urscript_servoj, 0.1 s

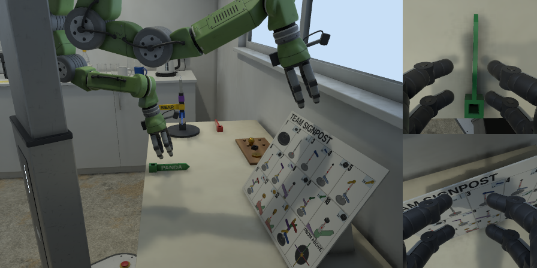R joints 45 -30 94 54 40 -118 130, 409 -524 348, 27 -27 -93, -70 -71 0, 33, tips 19 -25 147, 18 25 147, -18 24 147, -18 -25 146. L joints -58 -39 46 81 18 -88 143, 273 -52 75, 24 -14 -96, -54 -84 -2, 33, tips 18 25 146, 18 -25 146, -18 -25 146, -18 24 146. Torso joints 829. Base. Camera -274 -991 538, 57 75 -34, 80 -60 0
servoj([0.7820, -0.5316, 1.6479, 0.9470, 0.6956, -2.0641, 2.2624]) # right
rq_move(188) # right
set_thumb([0.019, -0.025, 0.147]) # right
set_index([0.018, 0.025, 0.147]) # right
set_middle([-0.018, 0.024, 0.147]) # right
set_ring([-0.018, -0.025, 0.146]) # right
servoj([-1.0198, -0.6886, 0.8060, 1.4213, 0.3146, -1.5423, 2.4899]) # left
rq_move(188) # left
set_thumb([0.018, 0.025, 0.146]) # left
set_index([0.018, -0.025, 0.146]) # left
set_middle([-0.018, -0.025, 0.146]) # left
set_ring([-0.018, 0.024, 0.146]) # left
set_torso([0.829])
set_base([0.000, 0.000, 0.0000])

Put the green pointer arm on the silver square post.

rq_move(187) # right
set_middle([-0.018, 0.025, 0.146]) # right
set_ring([-0.018, -0.025, 0.147]) # right
servoj([-1.0494, -0.6931, 0.7880, 1.4217, 0.2919, -1.4942, 2.5075]) # left
set_thumb([0.018, 0.024, 0.147]) # left
set_index([0.018, -0.025, 0.147]) # left
set_middle([-0.018, -0.024, 0.146]) # left
set_base([0.000, 0.000, 0.0004])
